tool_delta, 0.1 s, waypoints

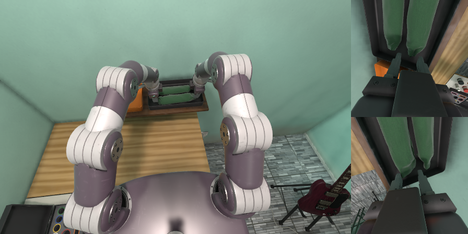R 116 656 611, -3 95 32, -9 -32 94, 44. L -116 658 583, -3 95 30, 10 30 -95, 44. Base. Head -6 56. Camera 1841, 0 83 56, 100 0 0

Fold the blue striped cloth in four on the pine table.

R497499486502500500503 L497502486498500500503 B500500500 E505499
